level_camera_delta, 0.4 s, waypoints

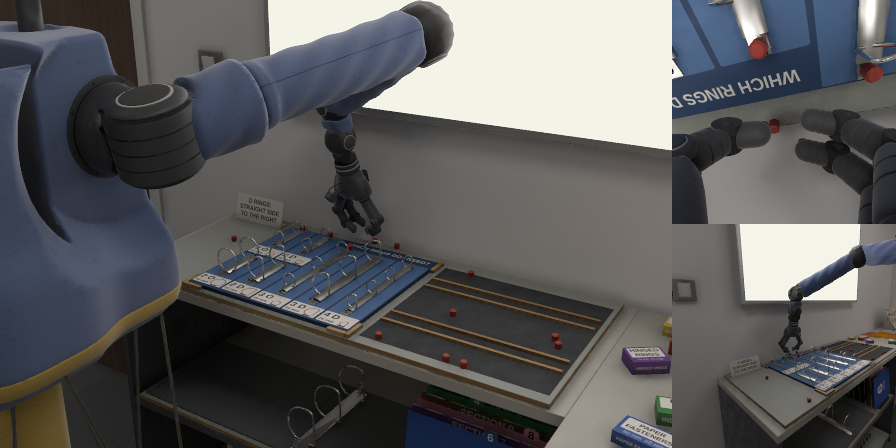R 61 766 1911, 22 96 18, -62 0 78, 23, tips 0 -23 159, 15 23 161, -15 21 160. Base. Camera 1599, 0 36 93, 100 1 0

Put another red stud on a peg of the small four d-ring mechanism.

R585510478506450496499t500500500i500499499m500500500 B500500500
